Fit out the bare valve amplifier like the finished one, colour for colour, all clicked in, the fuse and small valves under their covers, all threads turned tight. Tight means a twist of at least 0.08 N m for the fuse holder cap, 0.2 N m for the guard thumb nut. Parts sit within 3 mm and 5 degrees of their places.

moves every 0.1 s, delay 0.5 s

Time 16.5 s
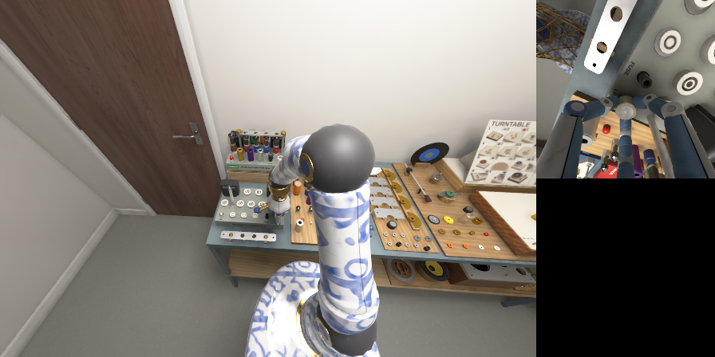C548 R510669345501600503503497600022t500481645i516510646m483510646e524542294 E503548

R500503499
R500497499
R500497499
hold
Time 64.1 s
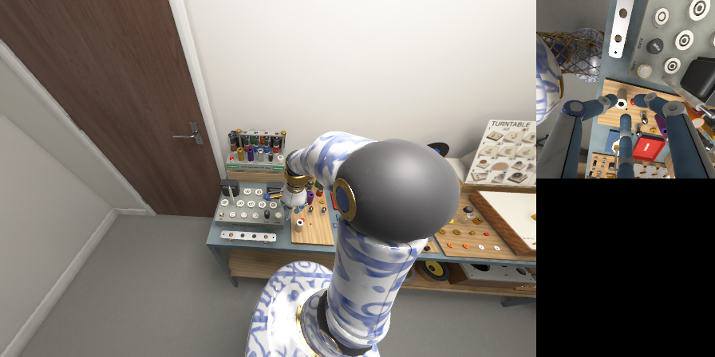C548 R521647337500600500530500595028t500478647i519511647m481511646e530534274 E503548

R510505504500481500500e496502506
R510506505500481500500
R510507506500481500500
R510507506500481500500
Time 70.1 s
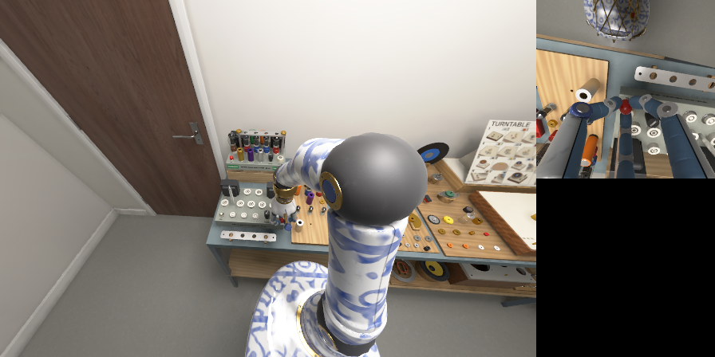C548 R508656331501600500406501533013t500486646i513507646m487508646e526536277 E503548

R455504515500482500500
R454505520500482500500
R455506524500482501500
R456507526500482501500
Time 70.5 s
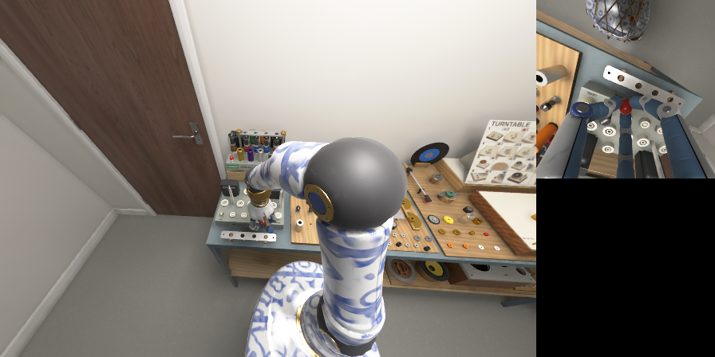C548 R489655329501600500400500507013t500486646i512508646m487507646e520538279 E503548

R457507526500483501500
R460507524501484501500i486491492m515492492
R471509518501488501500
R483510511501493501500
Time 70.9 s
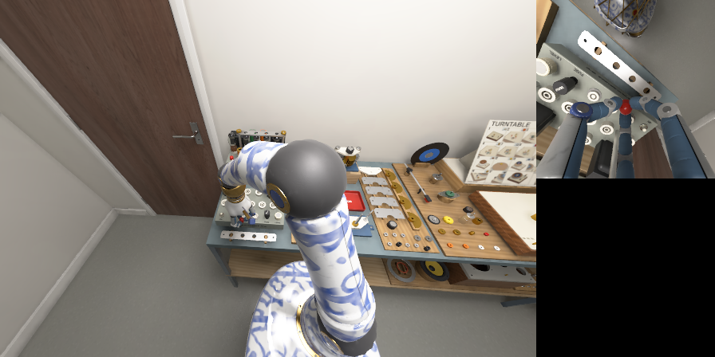C548 R471656334501600500401501483013t500486646i512508646m487507646e511543285 E503548

R492507505501497501500
R498503502
R500501501
hold
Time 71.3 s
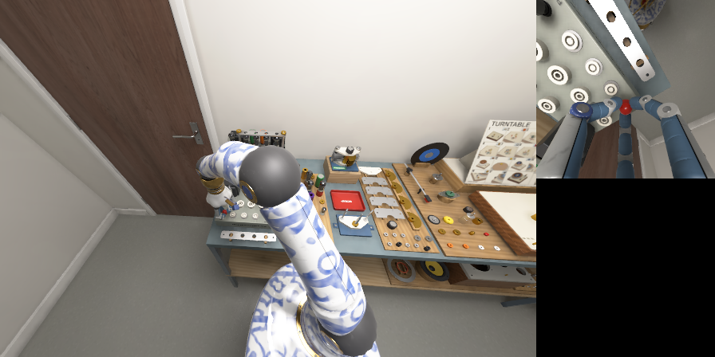C548 R453659344501600499409500459013t500486646i512508646m487507646e500553295 E503548

hold
hold
R502507501
R503514501
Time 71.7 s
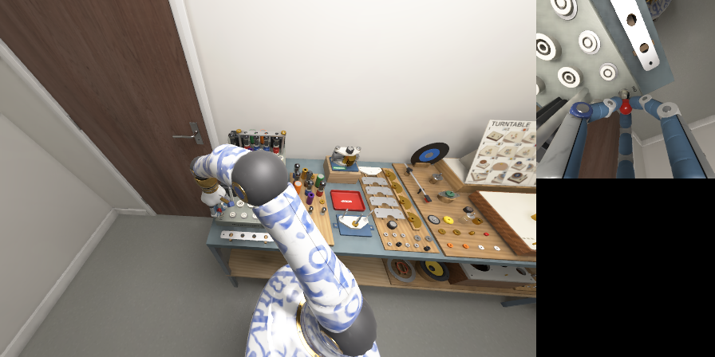C548 R448663346500600500412500453013t500486646i513507646m487508646e497557298 E503548

R502516501
R501512500
R500506500
hold
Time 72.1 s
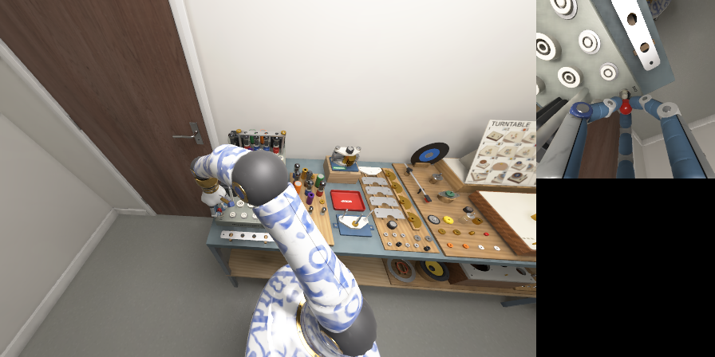C548 R448663347500600500412500453013t500486646i513507646m487508646e497557298 E503548

hold
hold
R500502500
R500504500
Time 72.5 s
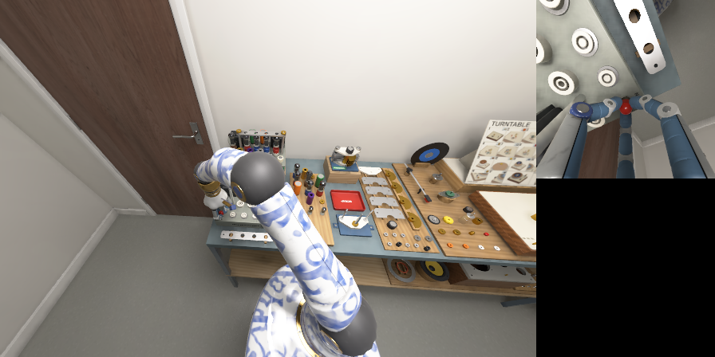C548 R448669347500600500412500453013t500486646i513507646m487508646e496560300 E503548

hold
hold
Rt500515492i481489488m519489488
R501500500t500516492i480488487m520488487
Rt500505497i493496496m507496496
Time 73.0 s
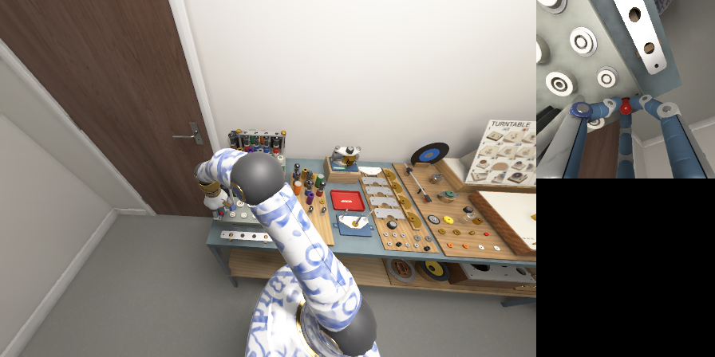C548 R448670347500600500412500453013t500486646i513507646m487507646e496560300 E503548

Rt500499500i501500500m499500500
R500500500t500498500i501501500m499501500
Rt500498500i502501500m498501500
Rt500498500i502501500m498501500
Rt500497500i503502500m497501500
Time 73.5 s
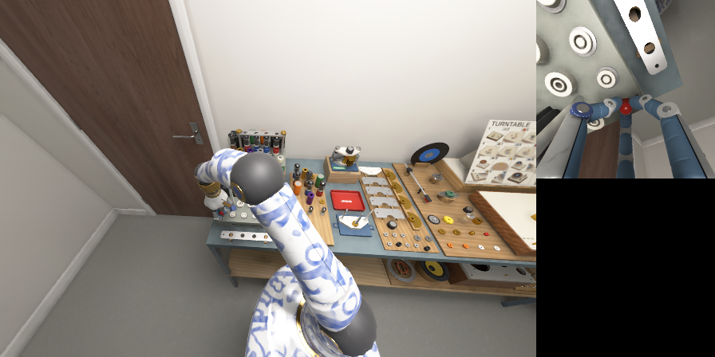C548 R449670347500600500412500453013t500486646i513507646m488508646e496560300 E503548

Ri502501500
Rt500498500
Rt500498500i501501500
R500499500
R500494500
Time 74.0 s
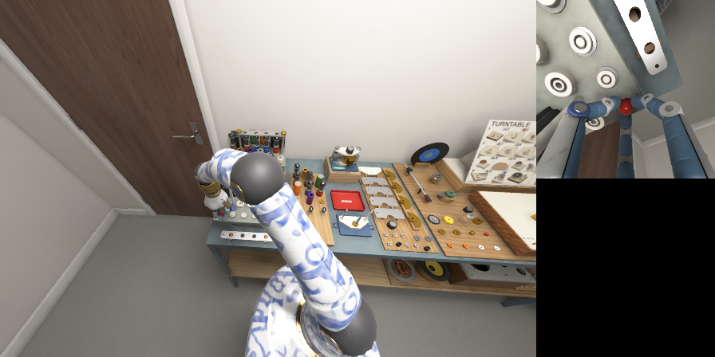C548 R448670347500600500412500453019t500483646i515509646m485509646e496560300 E503548

R500489500e500496495
R499487500
R499488500
R499492500
R500497500
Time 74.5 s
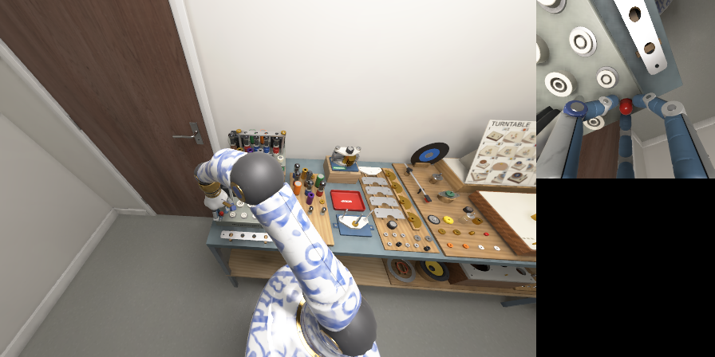C548 R448669347500600500412500453024t500480646i518510646m483510646e496560300 E503548

hold
Rt500502500i498499500m502499500
Rt500504500i496498500m504498500
hold
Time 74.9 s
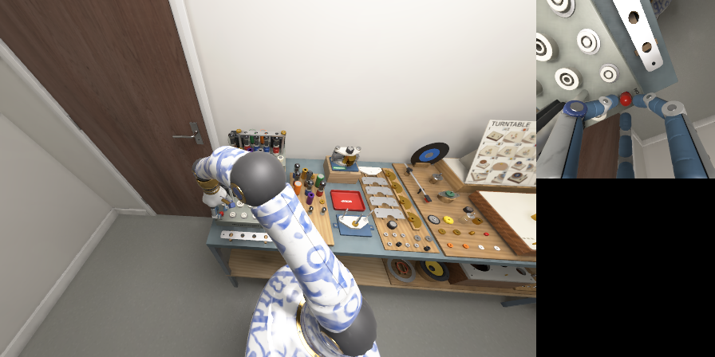C548 R448664347500600500412500453024t500480646i518510646m483510646e496558298 E503548

Rt500504500i496498500m504498500
Rt500504500i496498500m504498500
Rt500504500i496498500m503498500
Rt500509496i488493494m512493494
Rt500501500i499499500m501499500
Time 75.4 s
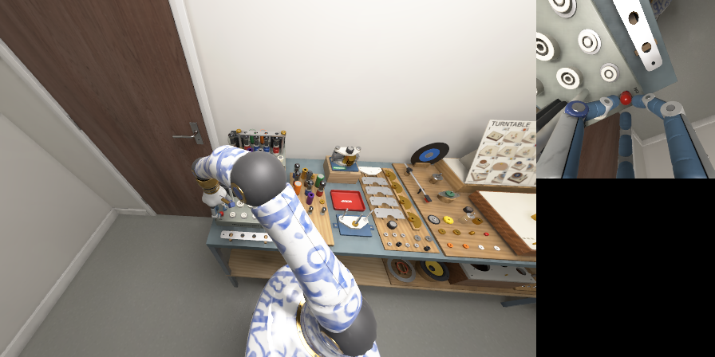C548 R448664347500600500412500453020t500482646i516509647m485509646e497558298 E503548

R500500500t500507497i490494495m510494495
R500503500t500513493i483490488m517490488
R500505500t500499500i499500500m501500500
R500506500t500496502i504503502m495503502
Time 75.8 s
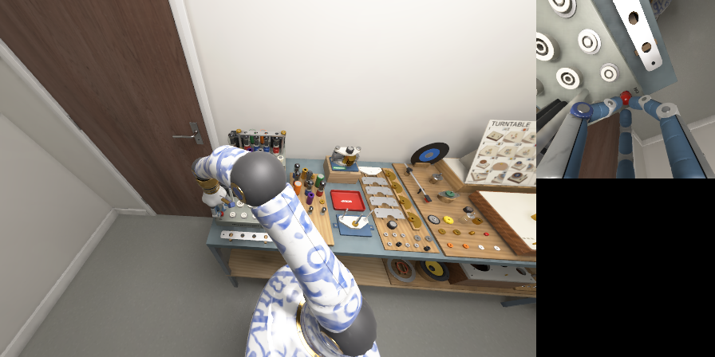C548 R448664347500600500412500453010t500487646i511507647m489506646e497558298 E503548

R500506500i505503503
R500507500i505504503m497503502
R500509500i506505505
R501511501i508506506
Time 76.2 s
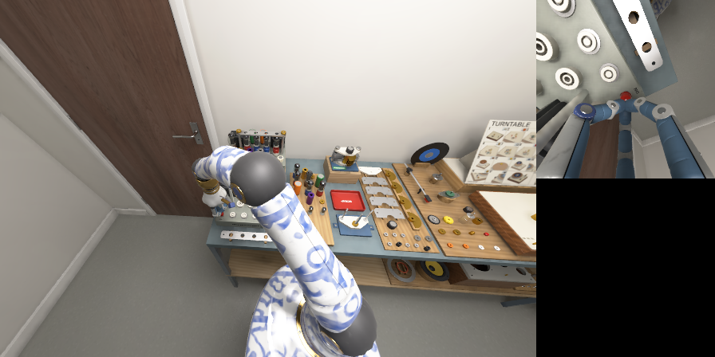C548 R448665347500600500412500453000t500492644i506503644m494502644e496558298 E503548

R501512501i509507507
R501514502i511508508
R501515502t500500501i512509509
R501515502i514510510
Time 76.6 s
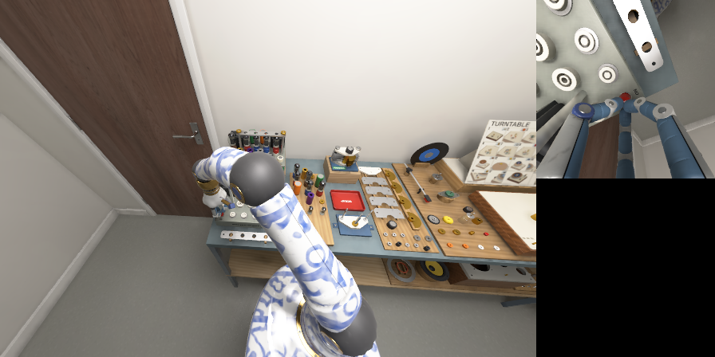C548 R448666347500600500412500453004t500488646i505502642m490506646e496559299 E503548

Rt500502499i507505506m505497498
Rt500505498i502502503m508495496
hold
R500513502t500504498
R500504502
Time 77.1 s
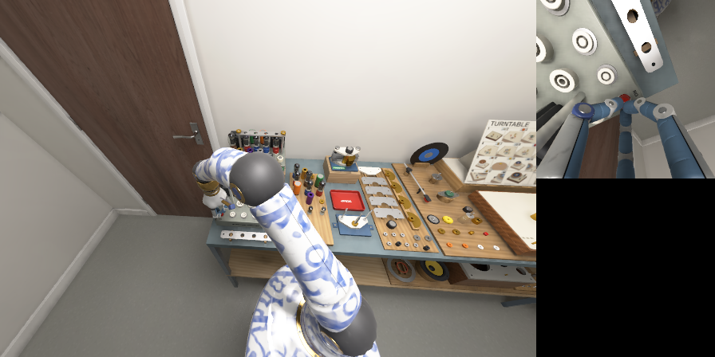C548 R447667347499600501412500453003t500488646i504502641m489506647e495559300 E503548

R502494502t500503499i501501503m505497498
R513486499499504500500t500501500i500500501m501499499
R526479495500508500500t500495501i502501499m495503501
R537475494500512500500t500489501i510506501m489506501
R542474493500514500500t500488501i514508503m488507501
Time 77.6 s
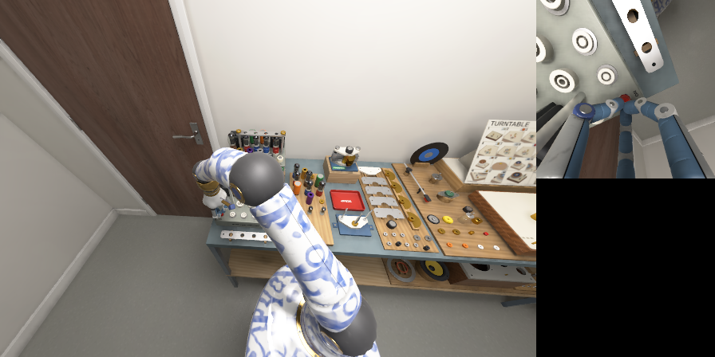C548 R447667347500600501412500453002t500489646i505502640m491506646e495559300 E503548

R545474492499515500500i512507504
R547473492499515499500i506504503
R547474494499515499500t500498500
R547475496500515499500i501501501
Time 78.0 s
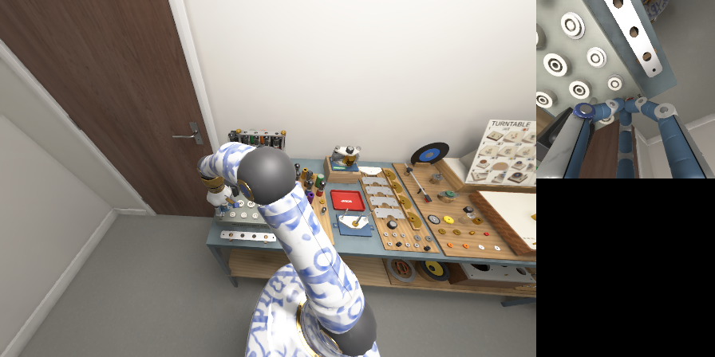C548 R455660346500600501408500460004t500488646i507504642m491505646e500554297 E503548

R547477499500516500500
R548478503499516500500
R549480507499517499500
R548482510499517499500
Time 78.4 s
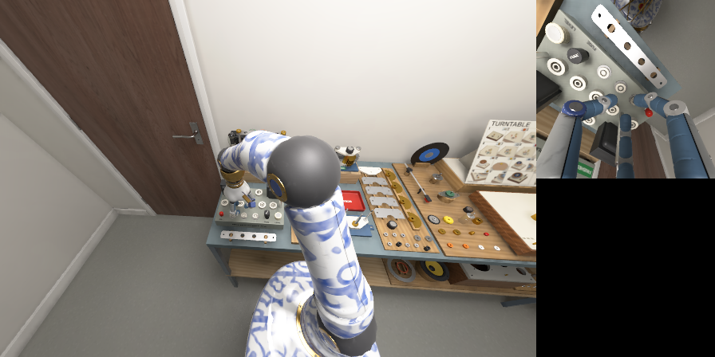C548 R474649343500600500402500481029t500478647i519511646m480511647e512544289 E503548

R549484513500517499500
R548486516500517499500
R548487518500517499500
R546490519500516499500e503502507
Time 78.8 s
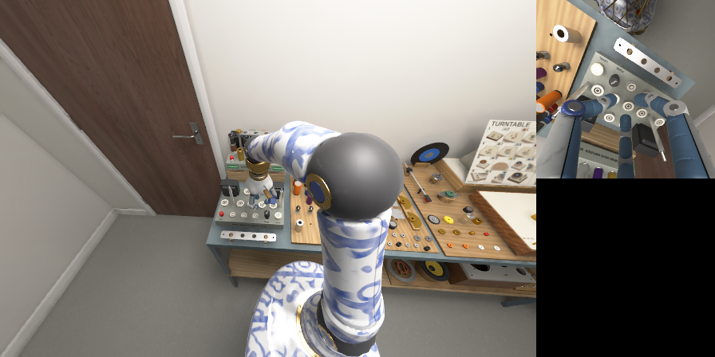C548 R494640344499600500400499504030t500477647i520511647m480512647e524537281 E503548

R542498518500516500500
R535509515500514499500
R525523510500509499500
R514535506
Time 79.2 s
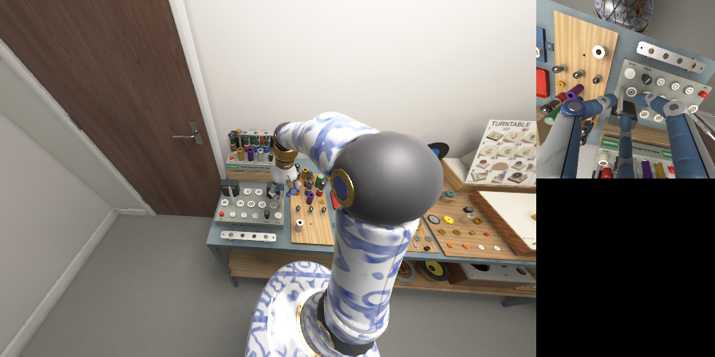C548 R514633350500600500404500529030t500477647i520511647m480512647e530535279 E503548

R505542502
R501544500
R500544500
R500542500
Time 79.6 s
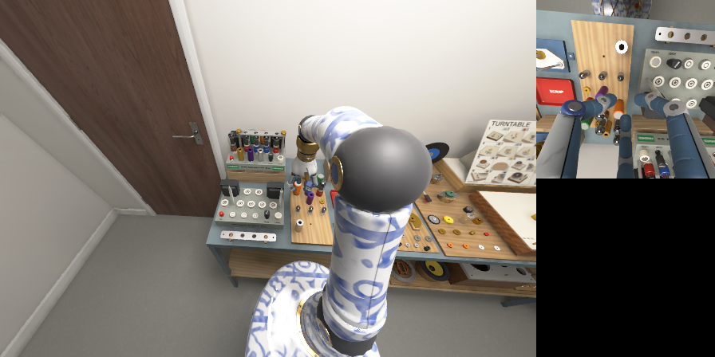C548 R531634358500600500413500549030t500477647i520511647m480512647e531537283 E503548

R500534500
R500525499
R500514499
R500505500
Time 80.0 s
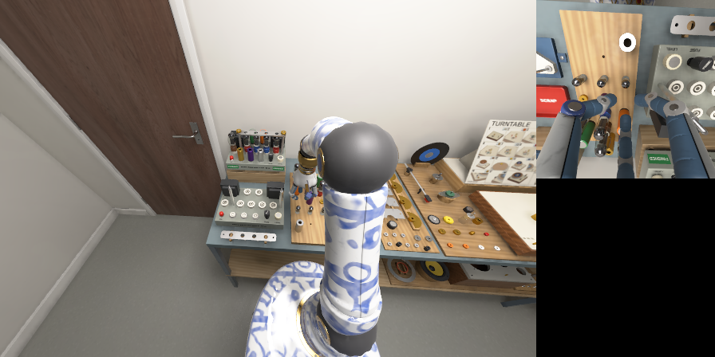C548 R533652359500600499413500550030t500477647i520511647m480512647e530541292 E503548

R500501500
hold
hold
hold
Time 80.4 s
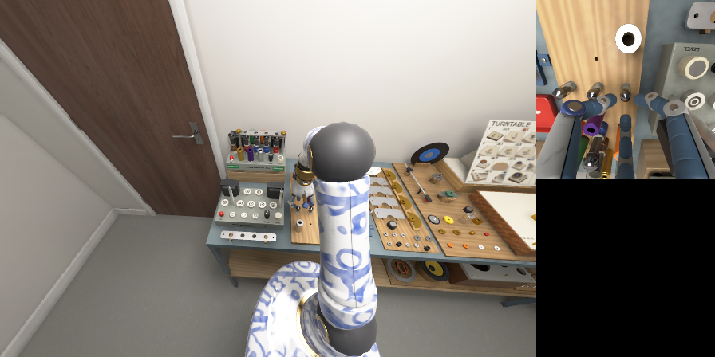C548 R533665358500600499413501550030t500477647i520511647m480512647e528545300 E503548

R500508500
R500517500
R500520500e496509512
R500518499e496508511
R500511499e498505506
Re500502502
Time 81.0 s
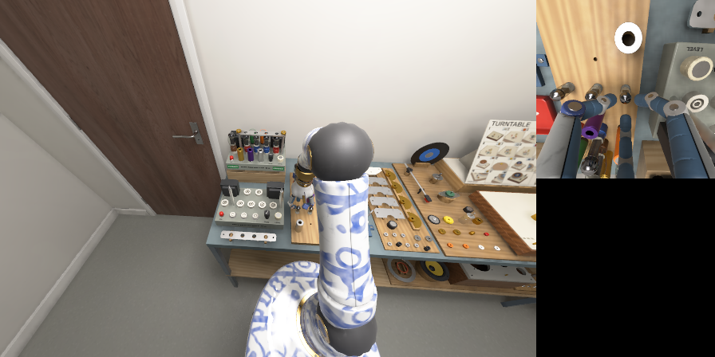C548 R533666358500600500413500550030t500477647i520511647m480512647e528546301 E503548

hold
hold
Rt500503500i498499500m503498500
Rt500505500i496497500m504497500
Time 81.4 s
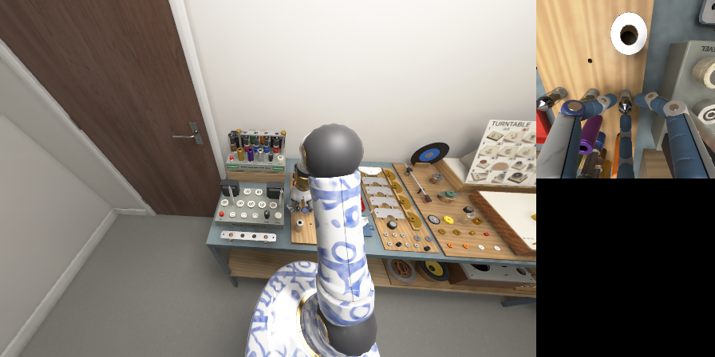C548 R533674358500600500413500550030t500477647i520511647m480512647e527550306 E503548

Rt500505500m504497500
Rt500505500i495497500m505497500
Rt500505500i495498500m505498500
Rt500505500i495498500m505498500
Rt500505498i494496497m507496497
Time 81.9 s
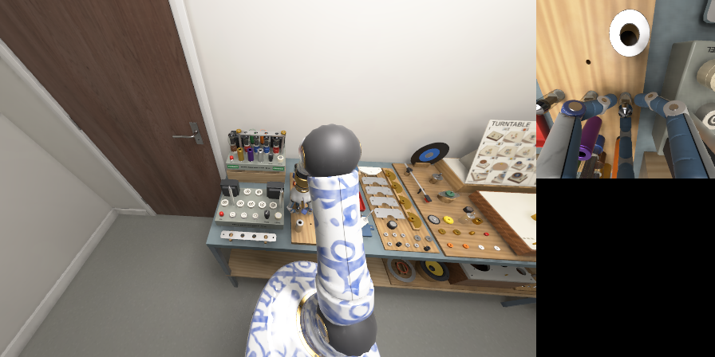C548 R533675358500600500413500550028t500478647i519511647m481511647e527550306 E503548

Rt500515492i480488487m520488487
Rt500525484i469482475m531482475
Rt500528482i466481471m534481471
Rt500527482i467481472m533481472
